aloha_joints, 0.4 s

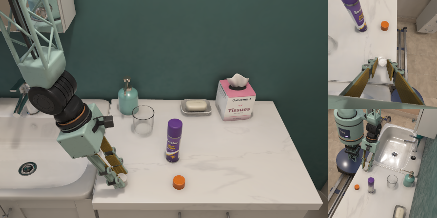R joints -51 37 138 -115 20 -12, 489 390 44, 39 -3 -92, -6 -100 0, 36. Torso joints 154. Camera 596 -148 765, 3 76 -64, 100 -2 3
[-0.882, 0.653, 2.402, -2.005, 0.355, -0.205, 0.21, 0.154]

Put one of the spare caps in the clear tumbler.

[-0.896, 0.563, 2.345, -1.571, 0.324, -0.647, 0.15, 0.154]
